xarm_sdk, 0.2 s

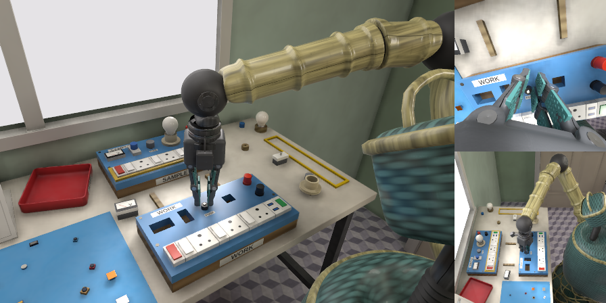R 439 185 72, 0 0 -100, -25 -97 0, 15. Camera -81 334 509, 80 -30 -52, -32 -94 5
arm.set_servo_cartesian([438.9, 185.0, 72.5, 179.7, 0.0, -14.6])
arm.set_gripper_position(115)

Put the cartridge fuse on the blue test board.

arm.set_servo_cartesian([438.8, 184.6, 72.0, 179.8, 0.1, -14.7])
arm.set_gripper_position(150)
